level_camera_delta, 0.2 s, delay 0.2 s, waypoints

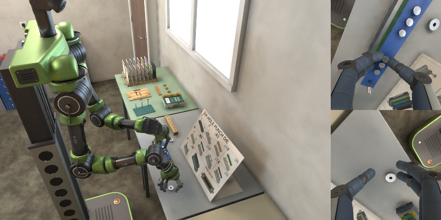R -1 1044 803, 0 100 0, -97 0 23, 38, tips 0 -28 145, 12 27 146, -12 27 146. L -34 1020 1082, 5 99 12, 71 -12 69, 14, tips 0 11 145, 12 -12 145, -12 -28 147. Base. Camera 1935, -1 57 82, 100 2 0

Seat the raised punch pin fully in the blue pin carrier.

R499500500500500500501t500499500i500500500m500501500 L500498502487500505498t500499500i500502499m500499500 B500500500
